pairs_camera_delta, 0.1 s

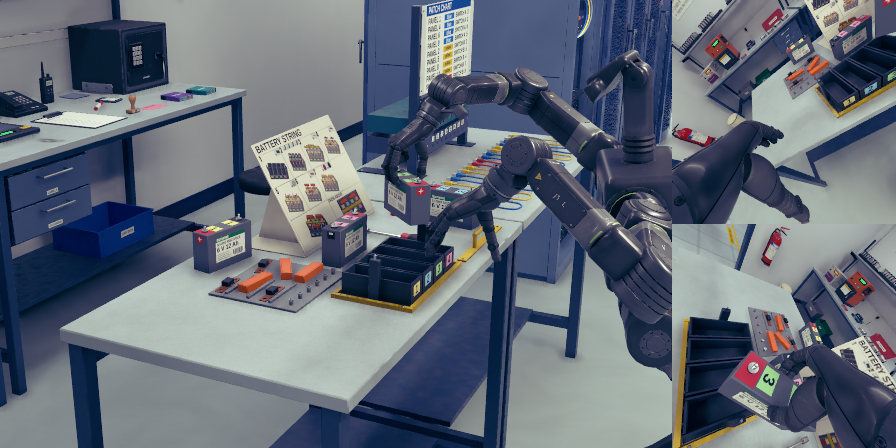R 165 -106 2180, -1 95 32, -93 11 -34, 44, tips 16 16 125, 24 75 126, 6 75 126, -10 42 56, -22 41 51. L 238 51 1727, 0 95 32, 93 12 -34, 96, tips 15 12 123, 21 -106 124, 4 -106 125, -13 -107 122, -28 -104 102. Base. Camera 792, 0 -95 -31

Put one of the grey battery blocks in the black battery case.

R: position x=+1 y=+6 z=-18 rotation rx=+0.1 ry=-9.0 rz=-3.0 grip=-15 thumb thumb_x=+3 thumb_y=+40 thumb_z=-13 index index_x=-2 index_y=-21 index_z=-5 middle middle_x=-1 middle_y=-21 middle_z=-8 ring ring_x=+0 ring_y=+0 ring_z=+0 little little_x=+1 little_y=-1 little_z=+1 | L: position x=+1 y=+0 z=+0 | base forward=+0 left=+0 turn_left=+0.0
